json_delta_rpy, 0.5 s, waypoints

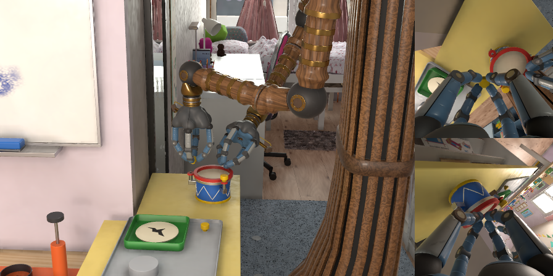R 361 -79 119, 41 72 -55, 28 48 83, 11, tips 0 -14 178, 16 0 179, 0 16 179, -15 0 179. L 465 23 171, -1 1 -100, -6 -100 -1, 19, tips 0 20 177, 18 -1 177, 0 -19 177, -21 0 177. Camera 209 1738 829, 11 -94 -32, -99 -12 0

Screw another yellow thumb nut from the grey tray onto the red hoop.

{"right": {"position": {"x": -0.4, "y": -0.8, "z": -1.3}, "rotation": {"roll": 0.0, "pitch": -0.1, "yaw": 0.0}, "grip": 0.07, "thumb": {"thumb_x": 0.0, "thumb_y": -4.0, "thumb_z": 2.0}, "index": {"index_x": 0.3, "index_y": 0.1, "index_z": 0.2}, "middle": {"middle_x": 0.0, "middle_y": 0.3, "middle_z": 0.2}, "ring": {"ring_x": -0.3, "ring_y": -0.1, "ring_z": 0.2}}, "left": {"position": {"x": 14.7, "y": -54.7, "z": -26.0}, "rotation": {"roll": -0.5, "pitch": -0.3, "yaw": 22.5}, "grip": 0.03, "thumb": {"thumb_x": 0.0, "thumb_y": -13.7, "thumb_z": -7.8}, "index": {"index_x": -22.1, "index_y": 0.2, "index_z": -13.2}, "middle": {"middle_x": 0.4, "middle_y": 21.4, "middle_z": -13.2}, "ring": {"ring_x": 21.7, "ring_y": -0.1, "ring_z": -12.8}}}
